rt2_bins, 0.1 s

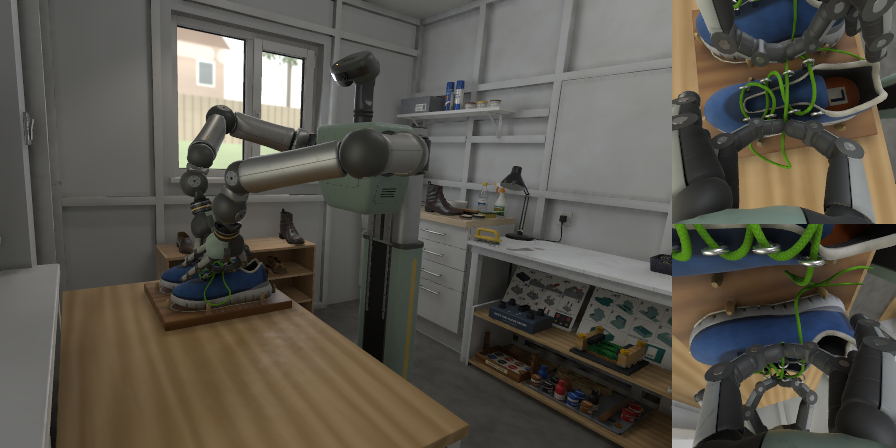R 502 -49 901, -21 30 -93, -97 2 23, 0, tips 0 -8 130, 23 80 144, 0 6 132, -23 85 142. L 520 25 898, -13 -56 -82, -97 25 -1, 0, tips 0 9 130, 23 -93 137, 0 -7 132, -23 -95 136. Base. Camera 876 1026 1216, -58 -80 -17, -82 58 5

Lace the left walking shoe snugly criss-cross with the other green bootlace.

0 127 123 132 119 126 127 255 128 128 128 128 128 128 128 128 128 128 127 128 128 128 128 128 128 128 255 128 128 128 128 128 128 128 128 128 128 126 126 128 128 128
